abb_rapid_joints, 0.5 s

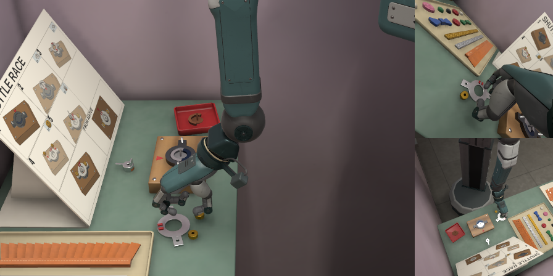R joints -39 92 91 -40 0, 415 312 29, 0 0 -100, 77 64 0, 17, tips 16 23 107, 17 67 108, 6 44 75. Torso joints 937. Base. Camera -212 913 861, 54 -59 -60, -75 -65 -4
MoveAbsJ [-39.5,91.5,91.2,-39.7,-0.1], vmax, fine, tool0;
g_MoveTo 17.2;
Set_thumb [16.4,23.3,107.0];
Set_index [17.2,67.4,108.0];
Set_middle [6.0,43.6,74.6];
Set_torso [936.7];
Set_base [0.0,0.0,0.0];

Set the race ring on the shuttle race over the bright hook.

MoveAbsJ [-39.5,93.6,88.8,-39.4,0.0], vmax, fine, tool0;
g_MoveTo 11.8;
Set_thumb [17.8,27.2,106.5];
Set_index [17.4,67.0,107.6];
Set_middle [6.0,43.6,73.6];
